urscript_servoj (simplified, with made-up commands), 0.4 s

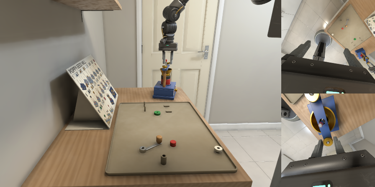R joints 33 113 -87 96 -37 14 -141, 129 -738 1064, 0 0 -100, 66 -75 0, 35. L joints 154 -13 -132 87 -26 64 -156, 455 -50 1431, 0 0 -100, 0 -100 0, 110. Torso joints 936. Base. Camera 876 193 1275, -48 -81 -34, -86 51 -1
right: servoj([0.5800, 1.9672, -1.5232, 1.6715, -0.6489, 0.2497, -2.4560])
right: rq_move(174)
left: servoj([2.6823, -0.2205, -2.3070, 1.5184, -0.4623, 1.1126, -2.7220])
left: rq_move(0)
set_torso([0.936])
set_base([0.000, 0.000, 0.0000])

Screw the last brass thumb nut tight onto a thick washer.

right: servoj([0.5759, 1.9660, -1.5204, 1.6695, -0.6481, 0.2514, -2.4751])
right: rq_move(204)
left: servoj([2.6820, -0.2209, -2.3071, 1.5173, -0.4623, 1.1134, -2.7221])
set_base([0.000, 0.000, -0.0002])
